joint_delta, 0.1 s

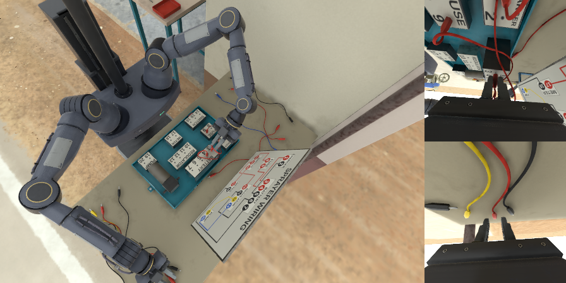R joints 45 66 51 64 -83 27 -164, 737 -398 28, 73 2 -68, -4 100 -1, 26. L joints 32 48 47 89 -7 52 -82, 516 73 126, -2 -74 -67, 100 0 -3, 10. Torso joints 470. Base. Camera 689 -186 946, -22 31 -93, 73 68 5

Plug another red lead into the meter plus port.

R498511492494494487512500 L500512493502494491495490 B500500500
